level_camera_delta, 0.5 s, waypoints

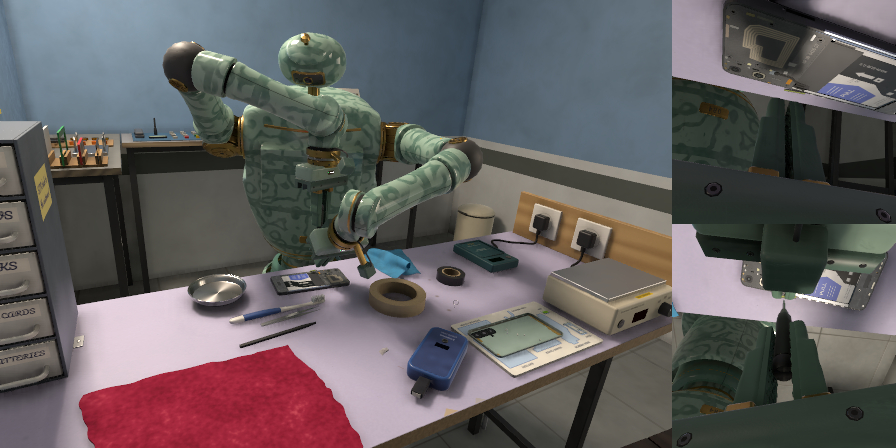R -20 288 821, -1 100 -1, -68 -2 -73, 11. L -13 379 807, -33 74 59, -88 -1 -47, 2. Base. Camera 419, 2 34 94, 100 -5 0

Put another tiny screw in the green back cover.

R500500500500500500489 L587468443481500490503 B500500500
